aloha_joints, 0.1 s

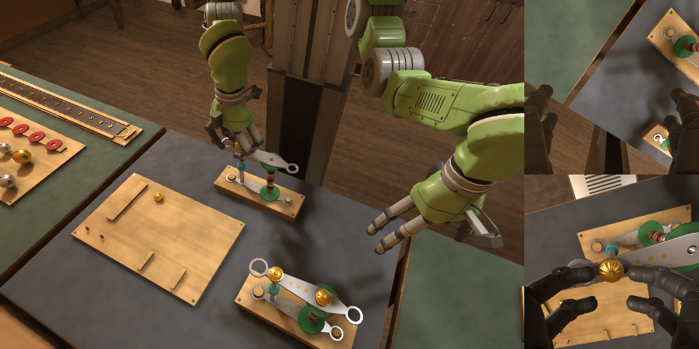R joints -33 -43 86 69 121 147 77, 352 -20 1033, 0 0 -100, 22 98 0, 32, tips 19 -24 130, 18 24 131, -18 24 131, -18 -24 131. L joints 30 -20 83 56 105 165 -159, 422 395 1081, 0 0 -100, 59 -81 0, 126, tips 18 74 147, 18 -74 147, -18 -74 147, -18 74 147. Torso joints 839. Base. Camera 768 258 1540, -57 -28 -77, -45 89 1
[0.524, -0.356, 1.440, 0.980, 1.835, 2.874, -2.771, 1.00, 0.018, 0.074, 0.147, 0.018, -0.074, 0.147, -0.018, -0.074, 0.147, -0.018, 0.074, 0.147, -0.580, -0.745, 1.494, 1.209, 2.106, 2.560, 1.335, 0.25, 0.019, -0.024, 0.130, 0.018, 0.024, 0.131, -0.018, 0.024, 0.131, -0.018, -0.024, 0.131, 0.839, 0.000, 0.000, 0.000]

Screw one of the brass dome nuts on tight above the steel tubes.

[0.524, -0.356, 1.440, 0.980, 1.835, 2.873, -2.771, 1.00, 0.018, 0.074, 0.147, 0.018, -0.074, 0.147, -0.018, -0.074, 0.147, -0.018, 0.074, 0.147, -0.602, -0.732, 1.497, 1.189, 2.116, 2.548, 0.869, 0.25, 0.019, -0.024, 0.130, 0.018, 0.024, 0.131, -0.018, 0.024, 0.131, -0.018, -0.024, 0.131, 0.839, 0.000, 0.000, 0.000]
